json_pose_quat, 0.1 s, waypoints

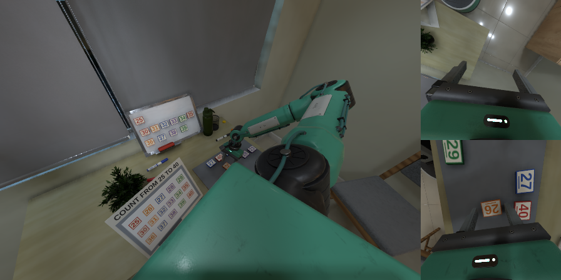R 332 -499 807, 1 26 -96, 100 -6 0, 63. L 504 497 1304, 0 0 -100, 0 100 0, 110. Base. Head -50 45. Camera 105 -62 1488, 45 -54 -71, -77 -64 0
{"right": {"position": [0.332, -0.499, 0.807], "rotation": [0.091, -0.723, -0.678, -0.096], "gripper": 0.063}, "left": {"position": [0.504, 0.497, 1.304], "rotation": [0.001, 0.000, -1.000, 0.000], "gripper": 0.110}, "base": [0.000, 0.000, 0.000], "head": [-0.876, 0.790]}

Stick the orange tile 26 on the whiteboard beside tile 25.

{"right": {"position": [0.332, -0.500, 0.797], "rotation": [0.091, -0.720, -0.681, -0.096]}, "base": [0.000, 0.000, 0.001], "head": [-0.865, 0.788]}
